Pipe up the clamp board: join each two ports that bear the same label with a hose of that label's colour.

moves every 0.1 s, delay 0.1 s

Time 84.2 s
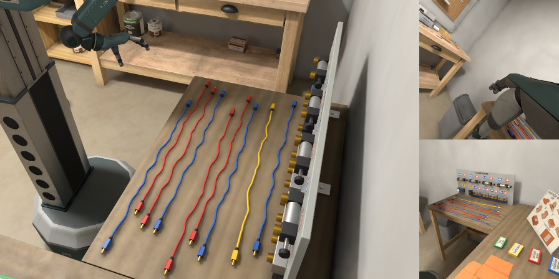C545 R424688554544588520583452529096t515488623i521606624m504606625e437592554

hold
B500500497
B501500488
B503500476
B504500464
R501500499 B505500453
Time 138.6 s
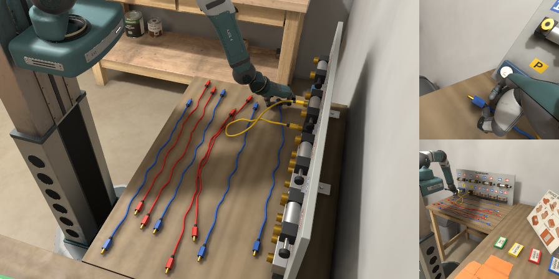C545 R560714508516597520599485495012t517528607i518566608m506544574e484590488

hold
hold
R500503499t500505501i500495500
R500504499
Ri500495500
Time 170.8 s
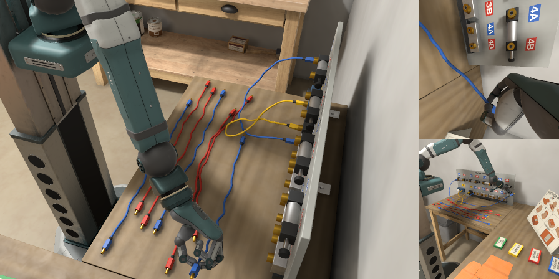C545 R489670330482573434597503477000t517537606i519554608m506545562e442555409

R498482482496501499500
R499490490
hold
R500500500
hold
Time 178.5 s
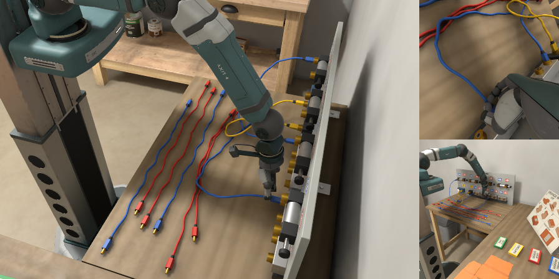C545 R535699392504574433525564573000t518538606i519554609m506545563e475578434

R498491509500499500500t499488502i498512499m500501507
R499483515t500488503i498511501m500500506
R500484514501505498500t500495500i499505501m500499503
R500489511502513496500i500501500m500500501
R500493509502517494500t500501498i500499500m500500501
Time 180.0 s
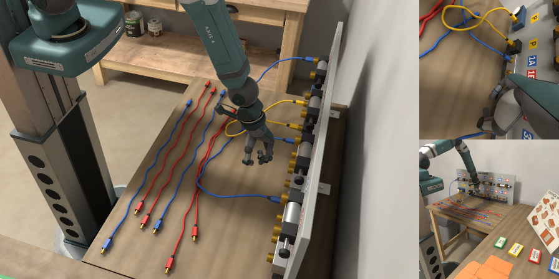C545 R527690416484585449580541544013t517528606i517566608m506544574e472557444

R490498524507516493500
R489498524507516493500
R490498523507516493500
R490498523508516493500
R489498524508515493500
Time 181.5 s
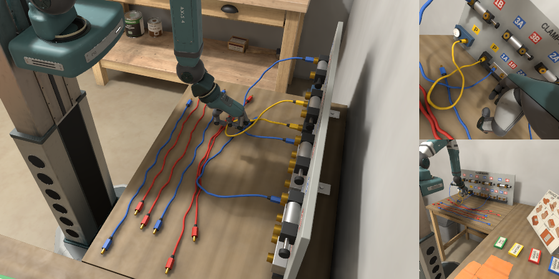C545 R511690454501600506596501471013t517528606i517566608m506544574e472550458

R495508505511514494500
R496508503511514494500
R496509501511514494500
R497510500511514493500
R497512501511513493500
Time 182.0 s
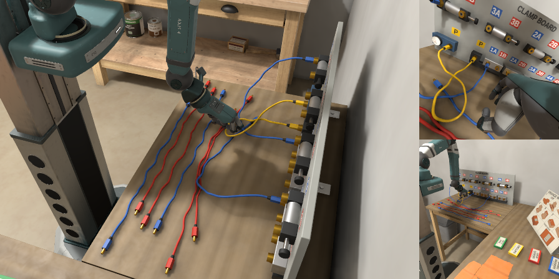C545 R509694457517596523584498446013t517528606i517566608m506544574e476557457

R497515501510512494500
R497521500506507497500
R498524500502503499500
R500516500
R500506500
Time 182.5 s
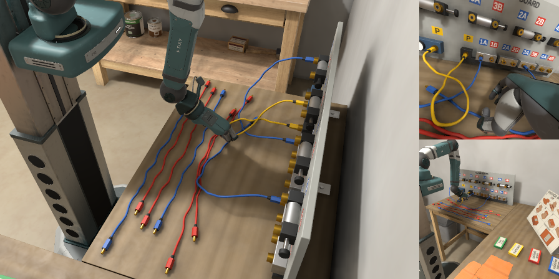C545 R509703458530590532573500432013t517528606i517566608m506544574e480569456

hold
hold
R500500500500500500500
R500500500
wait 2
R500509500
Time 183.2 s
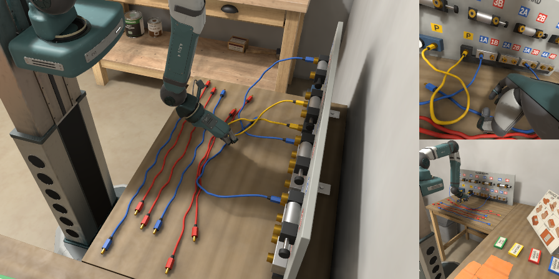C545 R509704458530590532573500432013t517528606i517566608m506544574e481571455

R500518500
R500522500
R500520500
R499517500
R499514500
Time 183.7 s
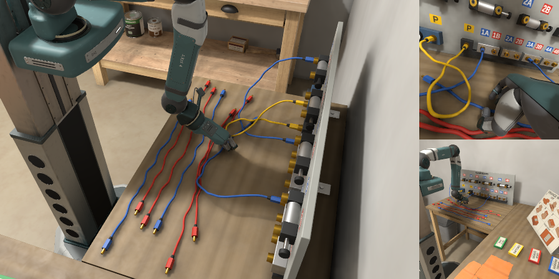C545 R509713458530590532573500432013t517528606i517566608m506544574e482580455

R499509499
hold
hold
hold
R500503499t500504500i501495500
hold
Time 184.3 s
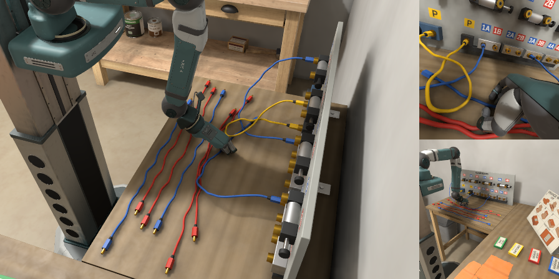C545 R508716458529590532573501432012t518528606i517566608m506544574e483583455

Ri501495500
Rt499504500i500495500
Ri500495500
Rt499499500i500495500
Ri500495500
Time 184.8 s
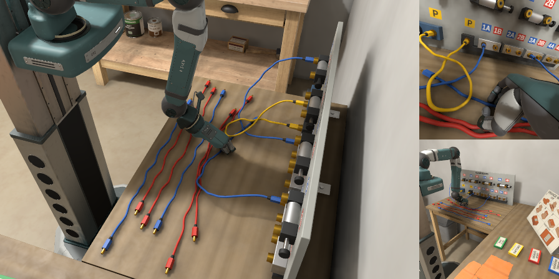C545 R508716458529590533574501432007t518529607i518559608m506544574e483583455

Ri500495500
Ri500495500
Ri500495500
Ri501495499
Ri501495499
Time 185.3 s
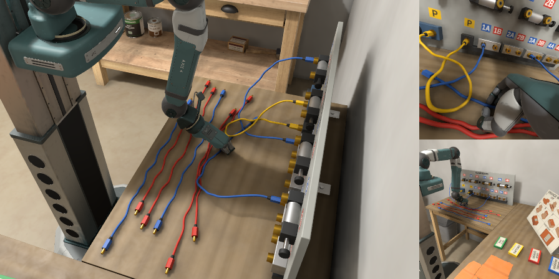C545 R508716458529590533573501432005t518528607i519552608m506544574e483583455

Rt500510496i501493495m500500499
Rt501520491i503486489m500500497
Rt503528485i504482483
Ri503482484m500500497
R499499495500501499500t502526483i504480481m500500497
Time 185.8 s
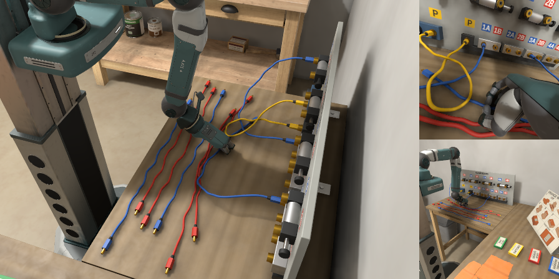C545 R508716458529590532573501432000t518533607i521548607m506544572e483583455

R495494490501504498500m500500497
R491489485501506498500t503526481m500500497
R488485482501507498500t503523484i505481483m500500497
R486485479502509498500t502520487i504484486m500500497
R484486476502510498500t502516490i503487489m500500497
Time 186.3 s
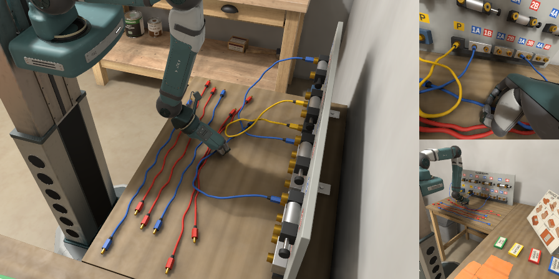C545 R505712452534589531568500427000t518534608i520548608m506544567e481580451

R483487473501510498500t501514491i503488490m500500497
R482488473501511498500m500500497
R480488474501511498500m500501498
R477490476501511497500
R473493480502512497500
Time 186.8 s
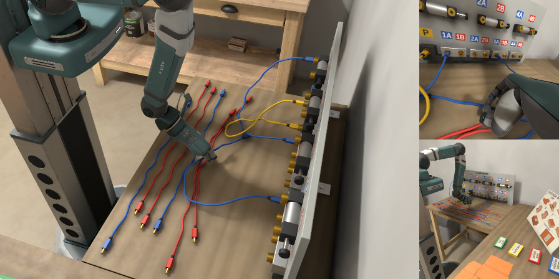C545 R496705439543586526552500415000t518534608i519549608m507544563e476575439

R470496485502512496500t501516491
R468500490502511496500t501515492
R468505494501510496500t501516491
R473511499501507496500t501515491
R481516505501504497500
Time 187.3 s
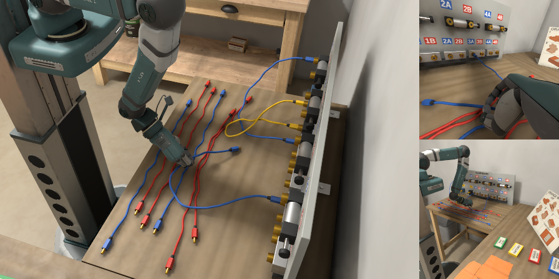C545 R481703432554582519534500406000t518534608i519549608m507545563e471582427

R488519508
R492520509500500499500
R495516508500499499500
hold
R499501501
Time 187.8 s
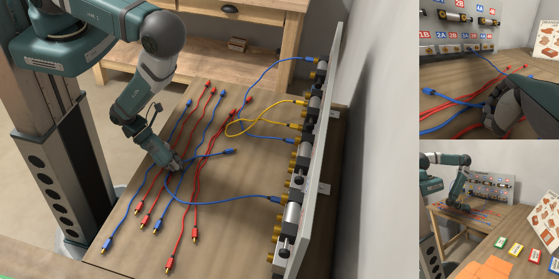C545 R474712435557580519531500405000t518534608i519549608m507545563e471597427

hold
hold
Rt501514492i503489491
Rt500509494i501496494m500500502
Rt500500497i499509498m500499507
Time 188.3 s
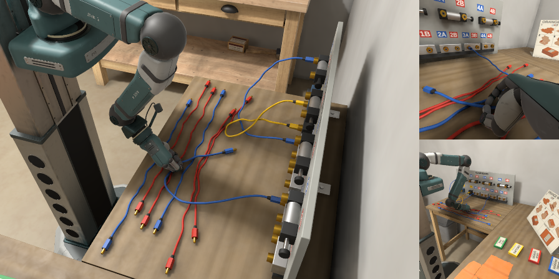C545 R474712436557580519531500405000t518534608i519549608m507545563e471597427

Rt500494500i498516499m500497508
Rt500492500i498516501m500499508
hold
Rt500498500i500504501m500501504
hold
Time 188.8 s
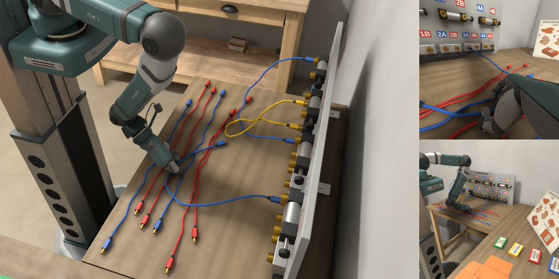C545 R474712436557580519531500405012t518528606i517566608m507543573e471597427

R500498500
R500490500i500499500
R501482500
R506478503500497501500
R513480508500494501500
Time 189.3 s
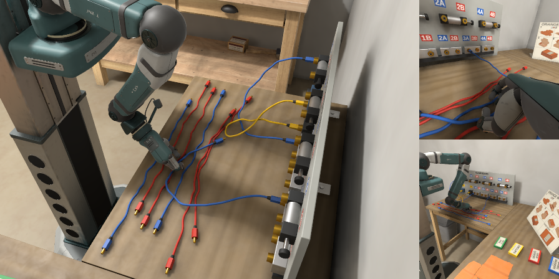C545 R474707436557580519532500405012t518528606i518566608m507544575e471593427

R522488514499491501500
R529497518499489502500
R532501520499488502500
R532502520499489502500
R531501520499489502500
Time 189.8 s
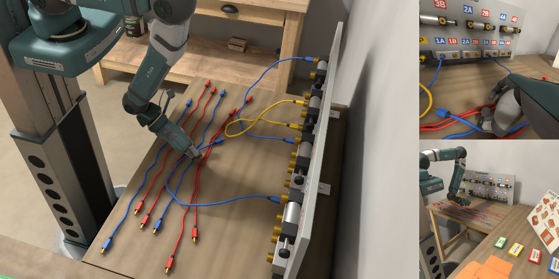C545 R487704444550582527549500413012t518528606i518566608m507544575e477582438

R530501520499490502500
R526501517499492501500
R519501513499494501500
R510500507
R503500503500499500500
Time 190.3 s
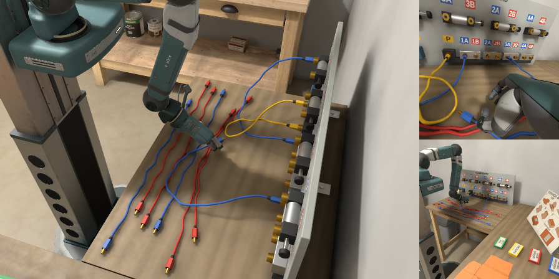C545 R500704453543584533561500421012t518528606i518566608m507544575e480577449

hold
hold
hold
R502505508500497501500
R504511517499494501500
R505515520499493501500
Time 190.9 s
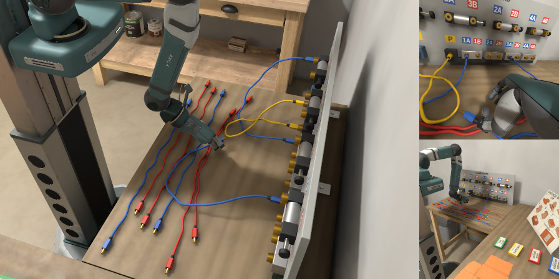C545 R501705454542584534563500422012t518528606i518566608m507544575e481578451

R504517518500494501500
R503515509
R502512501500500500500
R502507495500502499500
R504503491501503499500
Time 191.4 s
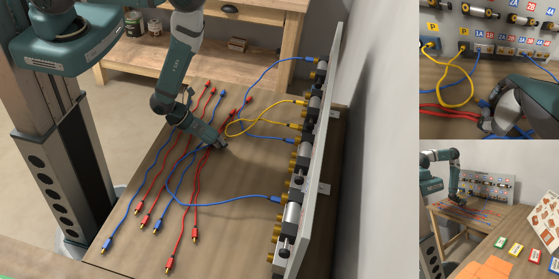C545 R503713461538585536568500427012t518528606i518566608m507544575e483585456

R504501489501504499500
R503501489501503499500
R501502490500503499500
R499503490501503499500t499500500
R499505491501503499500
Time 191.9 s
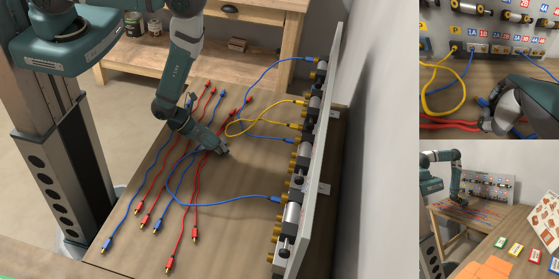C545 R505714456542584535564500423012t518528606i518566608m507544575e482587453

R499506493501503499500
R499504496
hold
hold
Rt496501499
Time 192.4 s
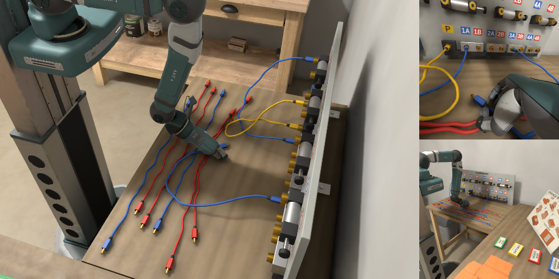C545 R504716454544583534561500421013t520527607i518566608m507544575e482589451

hold
Rt495502499
Rt496501500i500495500
Rt497501500
R500502499499499500500i500495500
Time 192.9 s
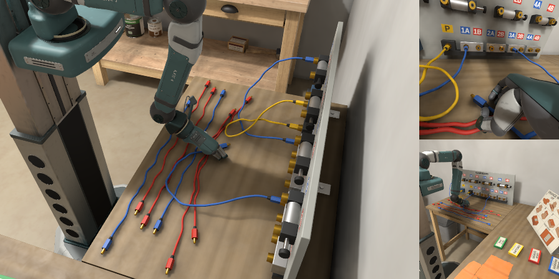C545 R504716453544583534561501421012t520527607i518563608m507544575e482588450

Ri501495500
Ri501495500
Ri501495500
Ri500495500
Ri500495500
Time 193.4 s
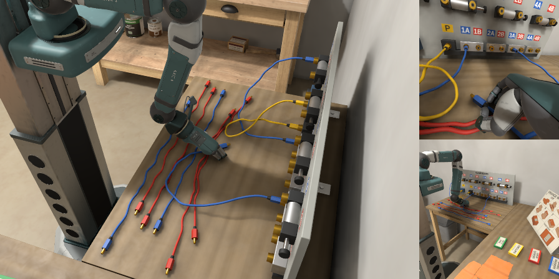C545 R504716453544583534561500421008t520527607i519556608m507544575e482588450

Ri501495499
Ri501495499
Ri501495499
Rt497506498i500496498m500500499
Rt498517493i502488491m500500497
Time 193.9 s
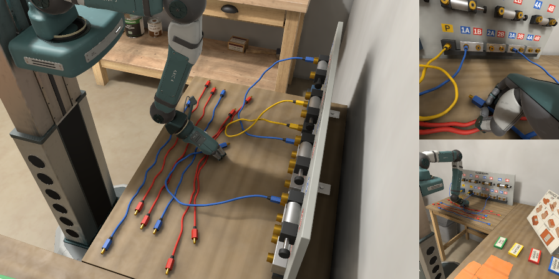C545 R504716453544583534561500421005t521527607i520550608m507544575e482588450

Rt500525487i505481483
R501502500t500526485i505479481m500500497
Rm500500497
Rt501524485i506478481m500500497
Ri506477479m500500497
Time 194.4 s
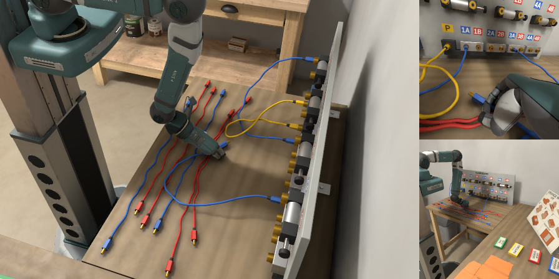C545 R504716453544583534561500421000t521534606i519550608m507544570e482589450

Rt501524484m500500497
hold
Rm500500497
hold
Rm500500497
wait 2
Rm500501499
hold
R500497500
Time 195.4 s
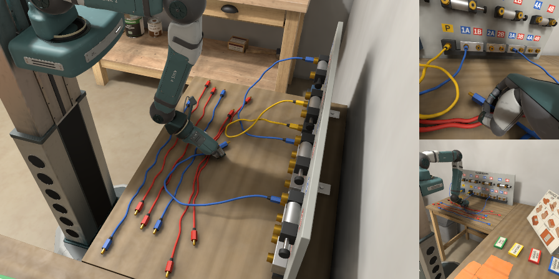C545 R504716453544583534561500421000t521534607i519550608m507544564e482589450

R498486499500501500500
R496477499502502500500i506477480
R495472499506506501500t500520487i505480483m500501499
R497475499510509502500t499516491i504483487m500501498
R500482499512511502500t499512493i503486490
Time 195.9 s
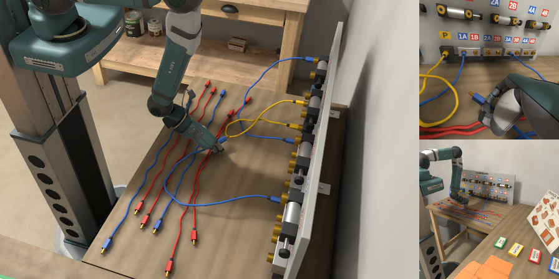C545 R502707452545582535557504418000t520534607i519551609m507545563e481580449

R503488500513512503500
R505489501513512503500m500500501
R508486503513512503500
R513483505514512504500
R520480507514512505500
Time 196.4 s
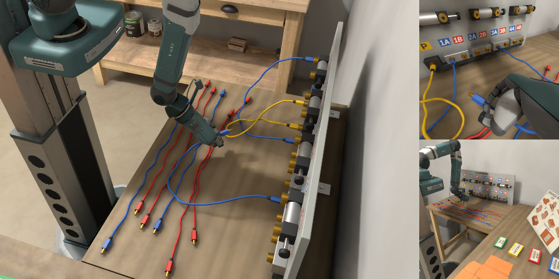C545 R504699453550575544538527412000t520534607i519551609m507546562e478567451

R526476509513511505500
R531472511513511505500
R534471512513512505500
R535470513513513506500t499514492i503485489
R535470514512513507500t500516490i504483487m500499500
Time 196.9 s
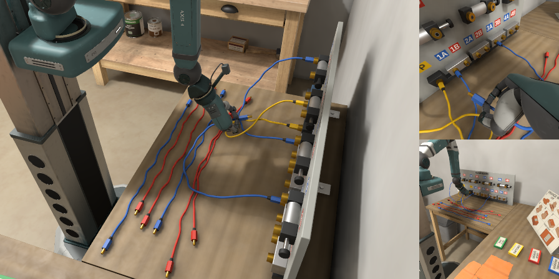C545 R519685458554567551515551416000t520534607i519551609m507546562e473550459

R535470514511513507500t500519488i505481484
R535470514510513507500t500521486i505480482
R536471513509513507500t501523484i506478480
R536475511508513506500t501525482i506476478
R535483506506511505500
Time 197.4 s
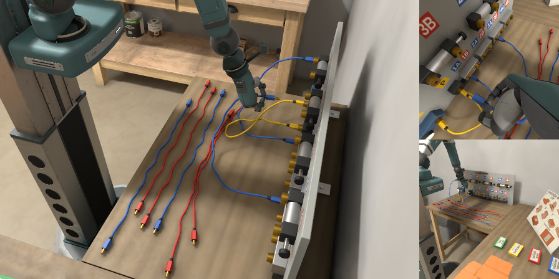C545 R538669465559564550488568427000t520534607i519550608m507545562e467540467

R531494500
R522501496501502500500t501524483
R510502496t501523484i506477480
R502500498500500500500t500520487i505480483m500501499
Rt499516490i504483487m500501498
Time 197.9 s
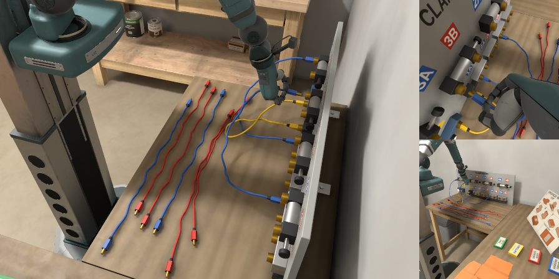C545 R552665466561564547477571433000t520534607i519551609m507545562e470543467

R499500500t499512493i503486490
Rm499500500
hold
hold
hold
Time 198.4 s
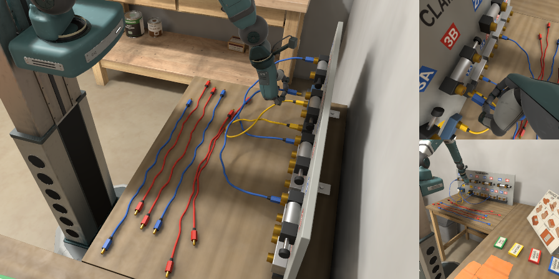C545 R552665466561564547477571433000t520534607i519551609m506546561e470543467

R503500499
R506501499m500499501
R505501499
R504500499
R503499499
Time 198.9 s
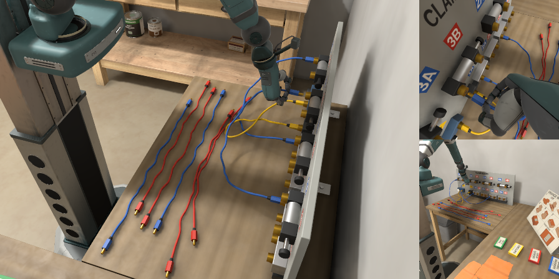C545 R554666465561564547477571433000t520534607i519551609m506545562e470544467

R503500499
R504500498
R505500498
R504500499
Rt499514492i503485489
